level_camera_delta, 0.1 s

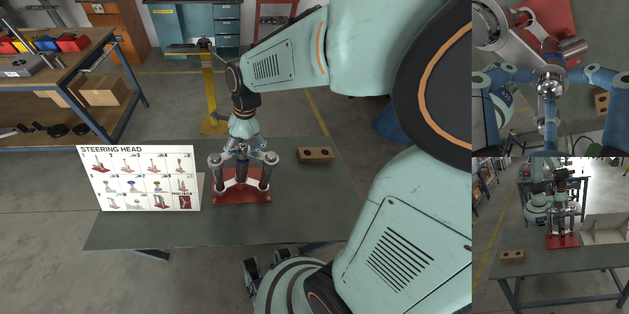R 23 447 362, 0 100 -1, 75 0 67, 50, tips 0 -33 134, 29 16 133, -29 17 134. Base. Camera 734, 0 81 59, 100 0 0

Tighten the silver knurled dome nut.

R500492500500500500501t500500499i500500500m500500500 B500500500
